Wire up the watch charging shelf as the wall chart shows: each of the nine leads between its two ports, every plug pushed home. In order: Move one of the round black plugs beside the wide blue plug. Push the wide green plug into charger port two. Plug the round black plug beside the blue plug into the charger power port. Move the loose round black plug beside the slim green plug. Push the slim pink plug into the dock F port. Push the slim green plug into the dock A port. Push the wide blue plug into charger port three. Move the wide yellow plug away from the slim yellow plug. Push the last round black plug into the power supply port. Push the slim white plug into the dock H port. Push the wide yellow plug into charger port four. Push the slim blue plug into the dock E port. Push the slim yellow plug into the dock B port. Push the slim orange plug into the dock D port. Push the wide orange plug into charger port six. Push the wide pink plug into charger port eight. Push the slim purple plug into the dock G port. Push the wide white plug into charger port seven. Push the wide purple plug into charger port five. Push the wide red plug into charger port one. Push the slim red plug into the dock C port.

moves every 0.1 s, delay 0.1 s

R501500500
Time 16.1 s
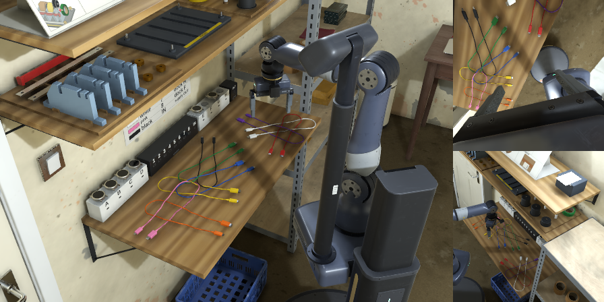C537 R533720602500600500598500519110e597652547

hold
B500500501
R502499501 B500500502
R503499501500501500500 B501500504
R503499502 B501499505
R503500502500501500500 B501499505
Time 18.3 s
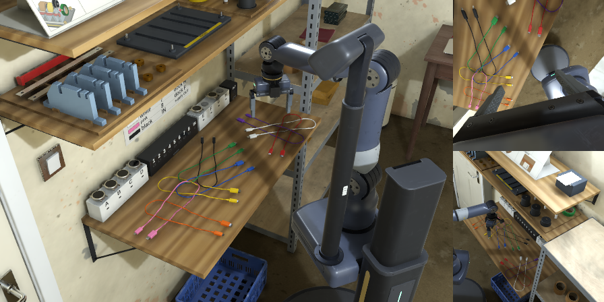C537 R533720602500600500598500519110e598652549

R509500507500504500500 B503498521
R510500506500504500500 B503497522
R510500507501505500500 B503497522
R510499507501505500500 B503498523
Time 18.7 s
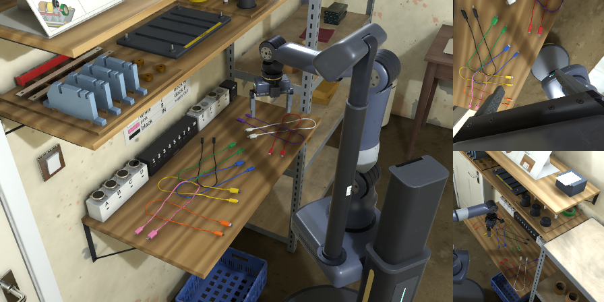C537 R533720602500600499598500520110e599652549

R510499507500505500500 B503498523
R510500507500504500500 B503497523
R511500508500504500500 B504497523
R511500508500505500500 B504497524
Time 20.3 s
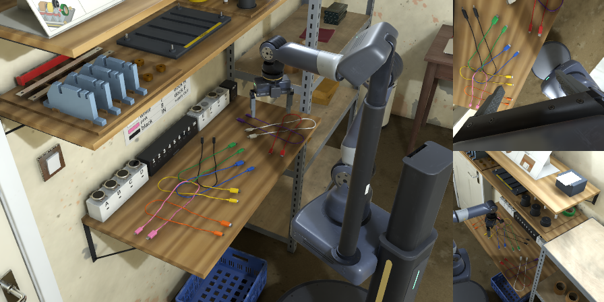C537 R533720602500600500598500520110e601652551

R510500508500505500500 B504498524
R511500508500505500500 B503498524
R510500507500504500500 B503497524
R510500507500504500500 B503497523
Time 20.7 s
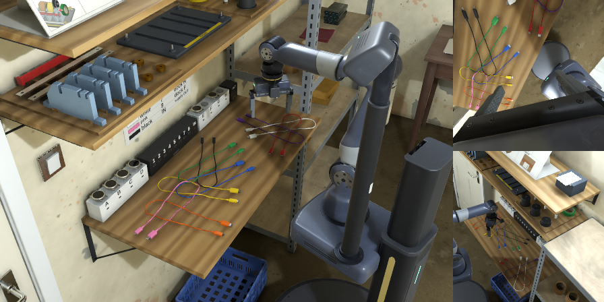C537 R533720602500600500598500520110e601653552

R510500508500505500500 B504497522
R509500507500505500500 B503498522
R509500507500504500500 B503498522
R510499506500504500500 B503498522
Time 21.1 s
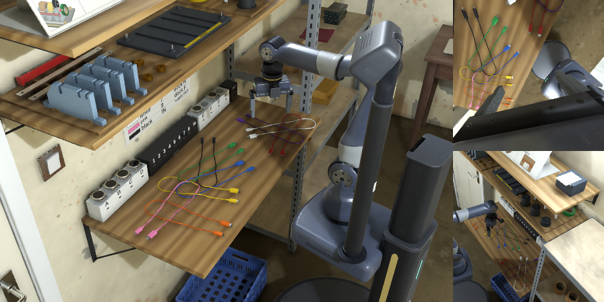C537 R533720602500600500598500520110e601653552

R509499507500504500500 B503497521
R508500507500504500500 B503497520
R508500507500504500500 B503498519
R508500506500504500500 B503498518
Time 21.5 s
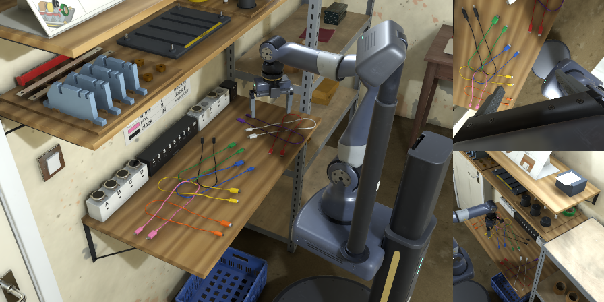C537 R533720602500600500598500520110e601653552

R508500505500503500500 B503498517
R508500506500503500500 B502498517
R507500506500503500500 B502498517
R506500505500503499500 B502498515
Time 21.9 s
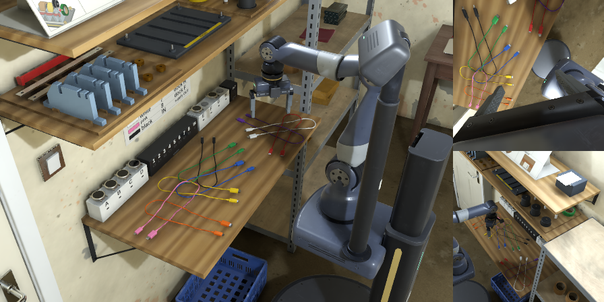C537 R533720601500600499598501520110e601653552

R506500505500503499500 B502499514
R505500504500503500500 B502499513
R505499503 B502499512
R505499504501502500500 B502498512
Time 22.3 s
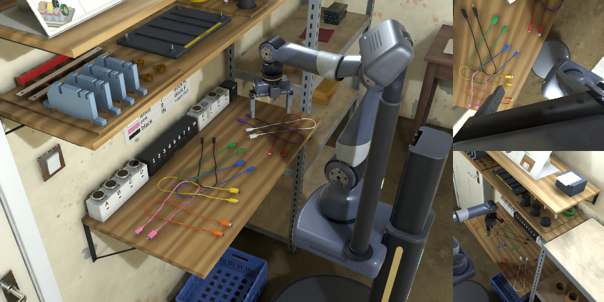C537 R532720601500600499598500520110e601653552

R505500504501502500500 B501499511
R504500504500502500500 B501499509
R503500503 B501499508
R503500503500501500500 B501499507
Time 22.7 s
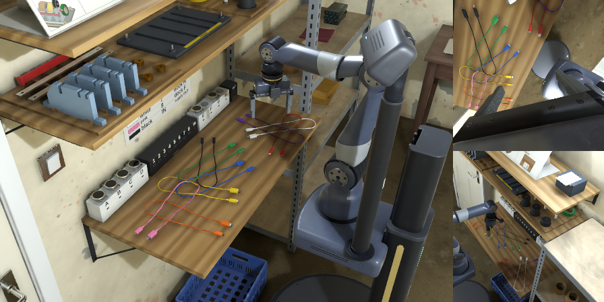C537 R533720601500600500598500520110e601653552

R503500502500501500500 B501499506
R502499501500501500500 B501499505
R502500502500501500500 B501500504
R502500502500501500500 B501500503
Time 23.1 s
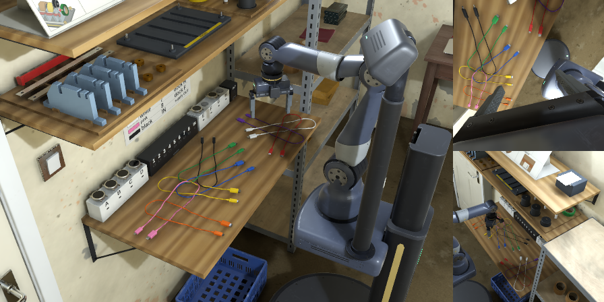C537 R532720601500600500598500521110e601653552

hold
hold
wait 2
R500505500501500500460
R500511501503501501460
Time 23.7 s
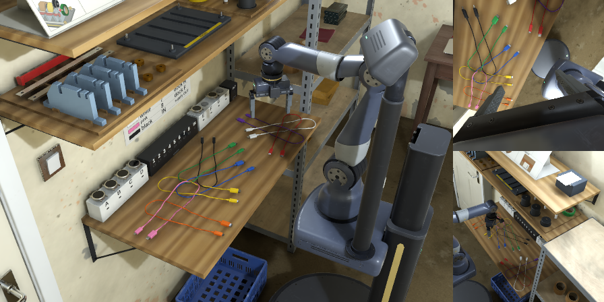C537 R532720601500600500598500520110e601653552

R499521502505502501460
R496530504507502501460
R487539510509503502460
R478543519510503502460
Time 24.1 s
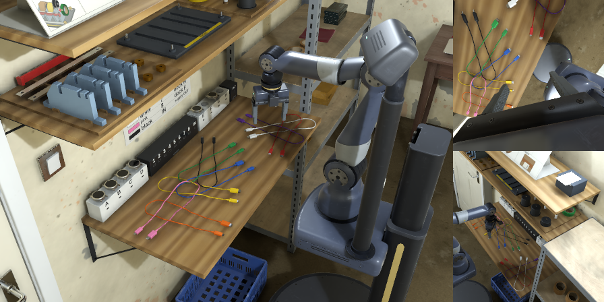C537 R532729602499600507598500518083e602653553

R466543528510503502460
R456541536511504502463
R450535540512504502500
R448531542512503502500
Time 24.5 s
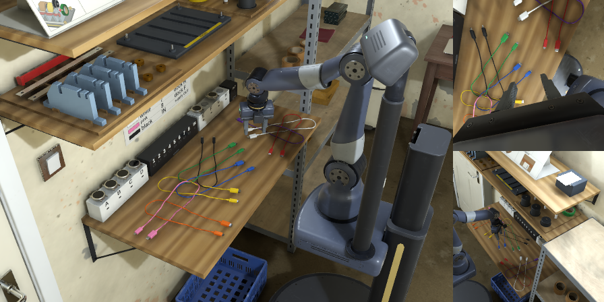C537 R518747613498598522599499513047e586652562

R448527542511503502500
R449524542511504502500
R449522542511503502500
R450522541509502502500
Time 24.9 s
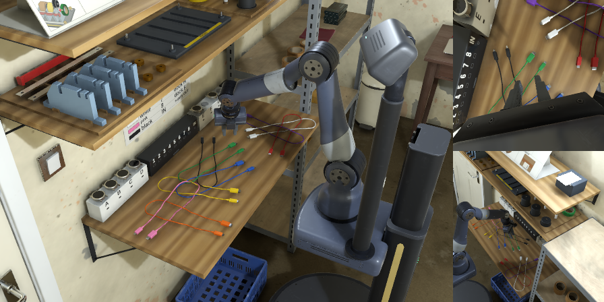C537 R496759631498593537600499507028e560659575

R454523537506502501500
R461522532504501501500
R472520524503500501500
R484517515
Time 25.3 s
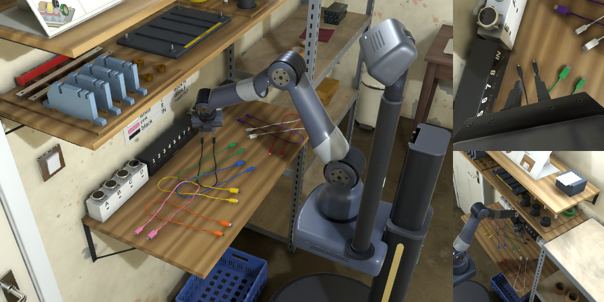C537 R476770646498589546600499505028e541671586

R493511507
R498506503
R501502501
R501501500
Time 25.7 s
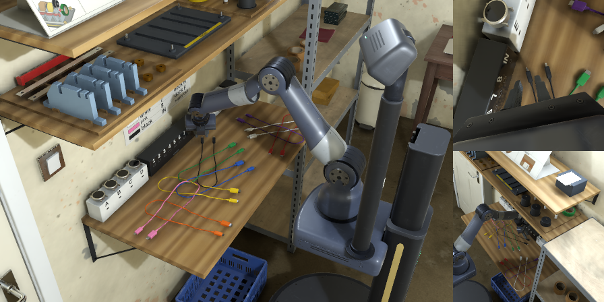C537 R472775650498588547600500505028e536677589

hold
hold
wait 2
R502498500
hold
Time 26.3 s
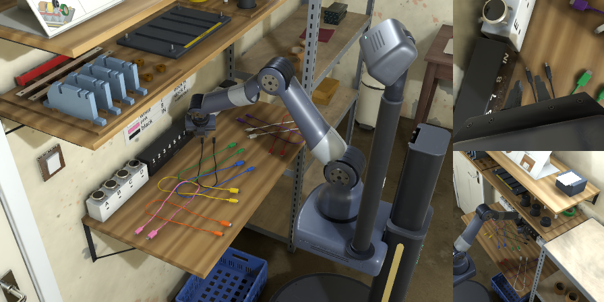C537 R472776650498588547600500505028e535677589

hold
hold
R502503502
R502508505500499500500
R502514507
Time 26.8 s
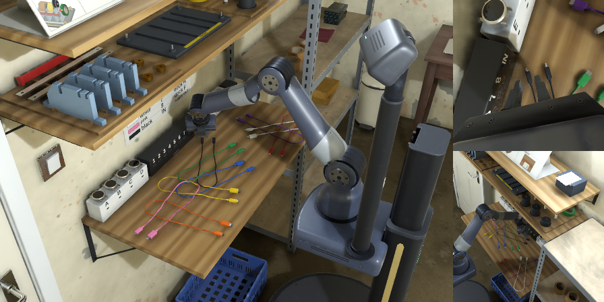C537 R472777651497588547600500505028e535677589

R501517506500499500500
R501515504
R501510501
R501504500
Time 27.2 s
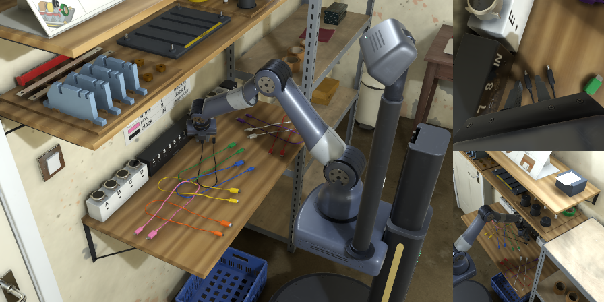C537 R472783653497588547600500506028e533680592

R501501499
hold
R501499499500500500472
hold
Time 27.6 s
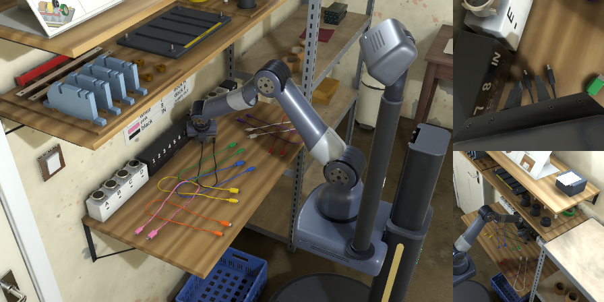C537 R472784653497588547600500506028e533680592

R501499500
hold
hold
hold
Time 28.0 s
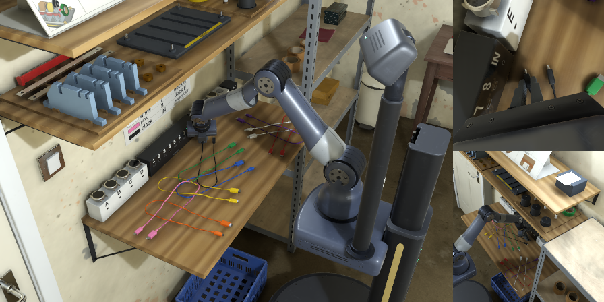C537 R472784653497588547600500506011e533680592

hold
hold
hold
hold
R501494500
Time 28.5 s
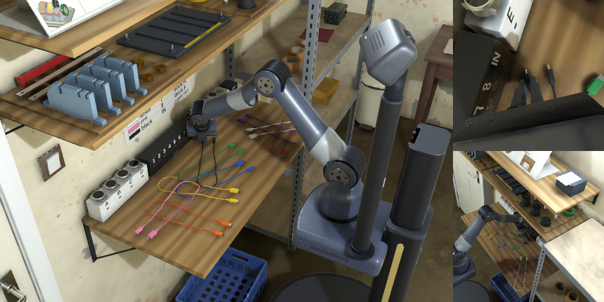C537 R472784653497588547600500506011e533680592

R502486499
R504476498500501500500
R507471496500504500500
R514476493500509500500
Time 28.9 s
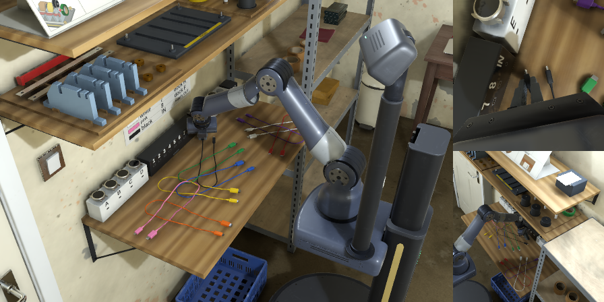C537 R473779653497588547600500506011e535678591

R522484488500513500500
R531492483500518500500
R536497480500522500500
R538500479500524500500
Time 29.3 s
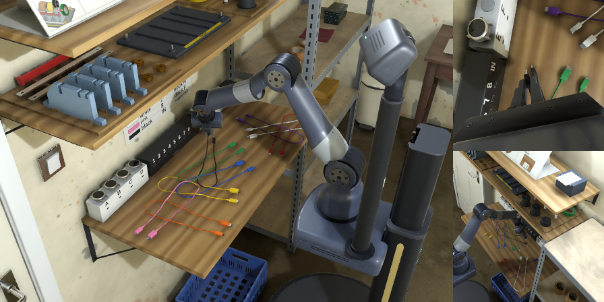C537 R481771648506588547599500487011e540672586

R540500478500525500500
R540499478499524500500
R540499478499525500500
R539500478499525500500
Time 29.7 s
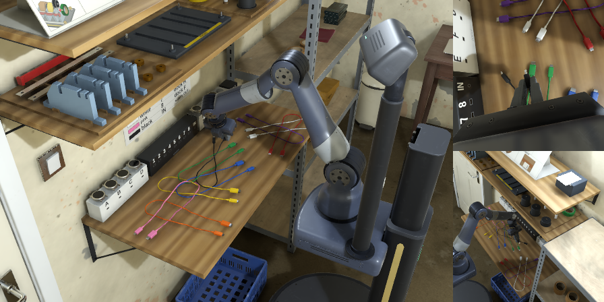C537 R498771638522588542588500453011e545668583

R538501479500523499500
R533506482500520499500
R526513486500516500500
R517522491499511500500
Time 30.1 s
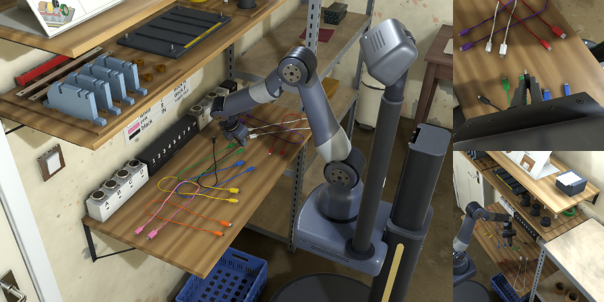C537 R513772630535588532567500426011e550665581

R509526495499506500500
R504522498
R502514499500500500510
R501507500500500500508
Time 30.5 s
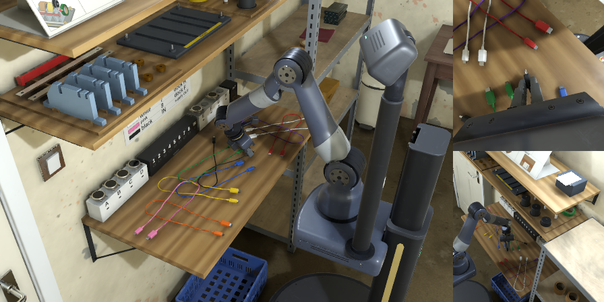C537 R518782627538588527559499419011e546667583

hold
hold
hold
hold
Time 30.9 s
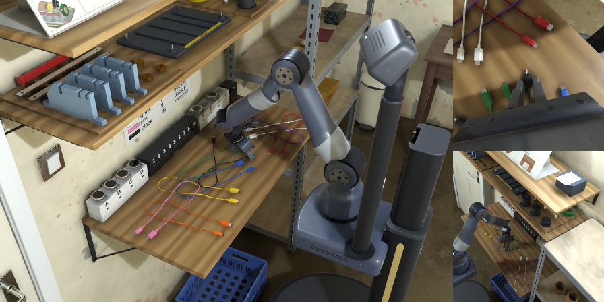C537 R518784627538588527559499419019e545668584

R501498500
R501494500
R501490500500500500509
R500488500
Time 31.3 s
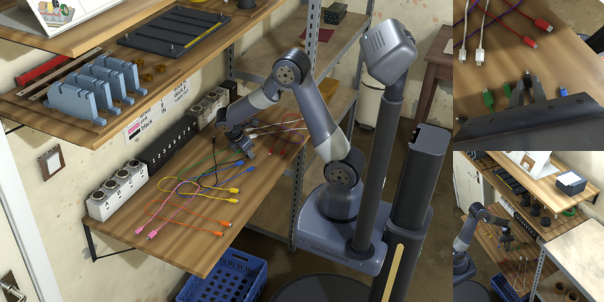C537 R518782627538588527559499419019e546668583

R501487500
R501489500
R501492500
hold
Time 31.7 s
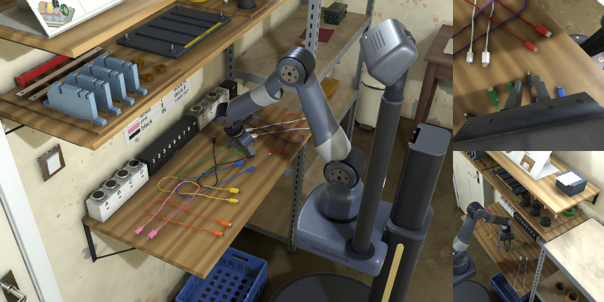C537 R518778627538588527559499419028e548666582

hold
hold
R498498503501500500505
R493496507501501500500
R482495516500502500500
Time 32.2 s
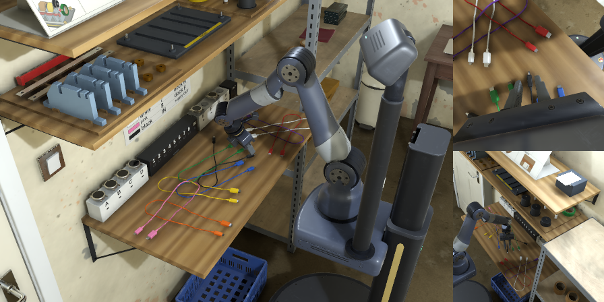C537 R518777627538588528559500419030e549665582

R473496525500503500500
R470499529500504500500
R471501527500504501500
R479503519500503501500
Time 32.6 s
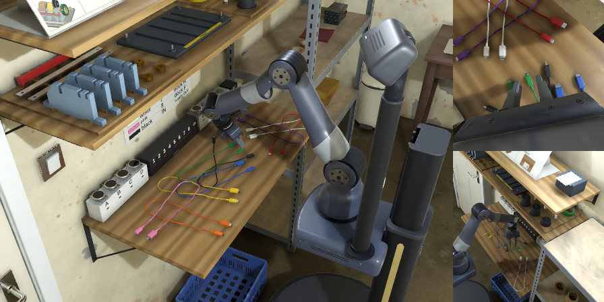C537 R507775637540588526555500417033e542671587

R489503511
R497502504
R500500501
hold
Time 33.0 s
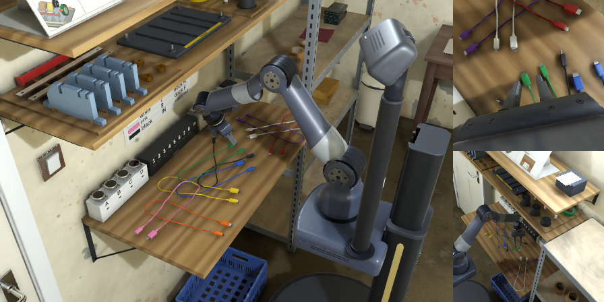C537 R501777642540588525553500415033e537676591

hold
R501503502500496500500
R501507505500492500500
R501512506500490500500
R501516506500491500500
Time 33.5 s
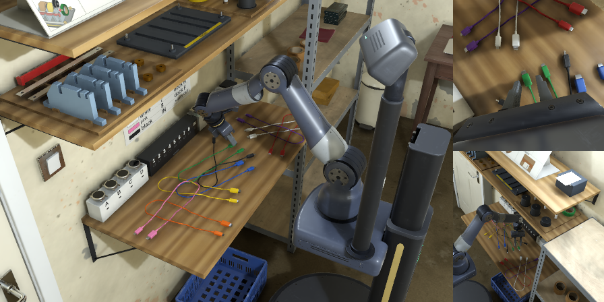C537 R501778643538588527558500418033e537676591

R501514504500494500500
R501510501
hold
hold
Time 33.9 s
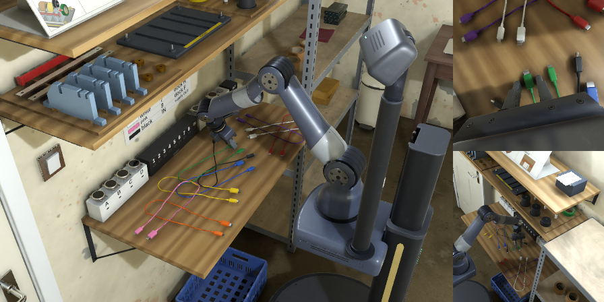C537 R501784645536588530565500424033e536678593

R501502499500500500467
hold
R500502500
hold
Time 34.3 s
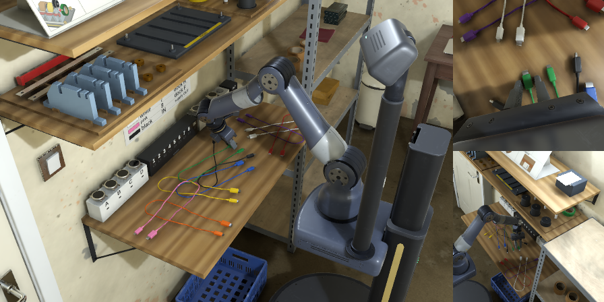C537 R501784645537588530565499424023e536678592

hold
hold
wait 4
R500496501
R500489501
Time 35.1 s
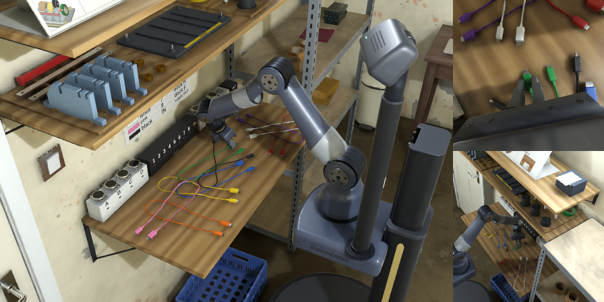C537 R501784645536588530565499424016e536678592

R498477498500497501500
R494469494500493501500
R486474486500484500500
R477483479501474499500
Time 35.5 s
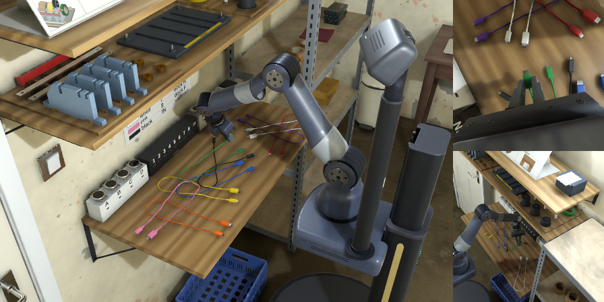C537 R499774643533588533571500429016e539674589

R466492471501464499500
R460497466500457500500
R457499463500453500500
R456499462500452500500
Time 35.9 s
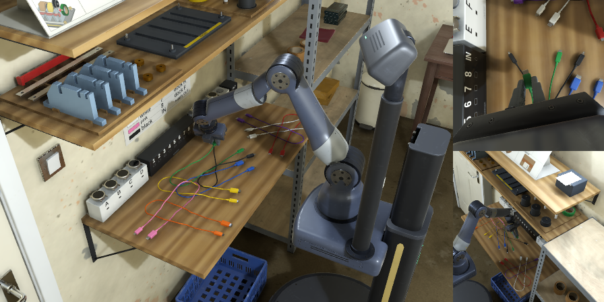C537 R483771630511588547598500479016e541670579

R456500462500452501500
R456500462500453501500
R456500462500453501500
R457500464500455501500
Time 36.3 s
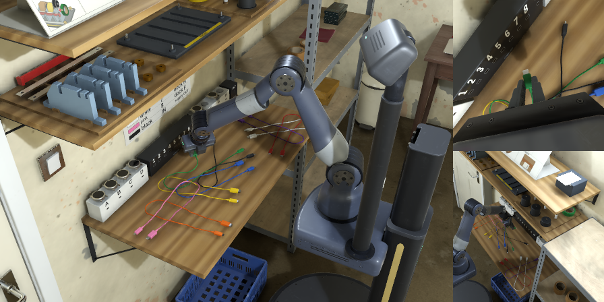C537 R464772614477588543588499548016e542667572

R463502473500463501500
R468505481500471501500
R476507491499482501500
R484506499499491500500
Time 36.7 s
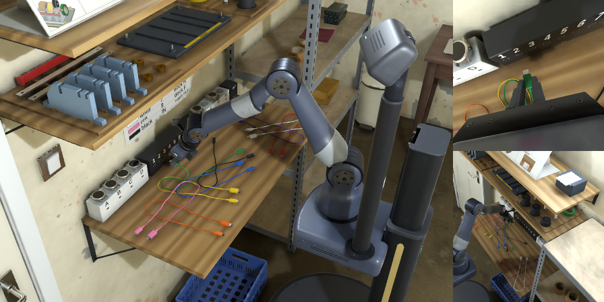C537 R448773603459587527553499585016e539669571

R491503503
R496500503
R498499503
R499499502
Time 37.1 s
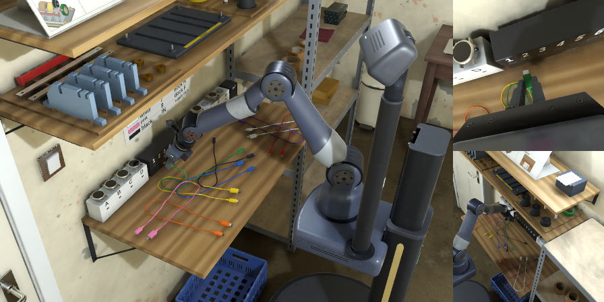C537 R444774604458587524550500587016e535672573

hold
hold
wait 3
R499500503
R498500506
